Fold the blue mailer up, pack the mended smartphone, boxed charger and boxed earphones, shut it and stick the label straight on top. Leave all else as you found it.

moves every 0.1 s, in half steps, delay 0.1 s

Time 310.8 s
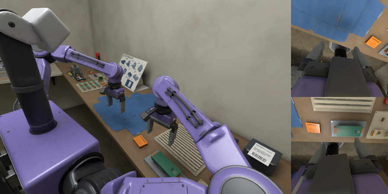C528 R519604356500600500578500437094e540558275 L463610417500600500578500437094e381536419

hold
R500496500 L500496500
R500488500e500488500 L500488500e500488500
R500474500e500474500 L500474500e500474500
R500458500e500458500 L500458500e500458500
R500446500e500450500 L500446500e500450498
R500438500e498444500 L500438500e497446496
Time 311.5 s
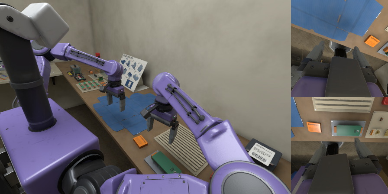C528 R519600356500600500578500437094e539554275 L463607417500600500577500437094e381533419

R500440500e498446500 L500440500e498446498
R500446500e498446500 L500446500e500448500
R498450500e500448500 L500450500e500448500
R500450500e500448500 L500450500e500448500
R500448500e500448500 L500448500e500448500
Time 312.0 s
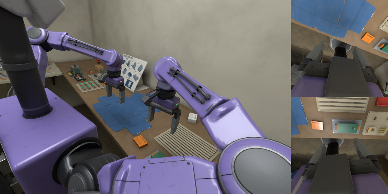C528 R519586356500600500578500437094e539540275 L463593417500600500577500437094e381519418

R500446498e500448500 L498446500e500448500
R500448498e500448500 L500446500e500448500
R498448500e500448500 L500448500e500448500
R500450500e500450500 L500450500e500448500
R500450500e500448500 L500450500e500448500
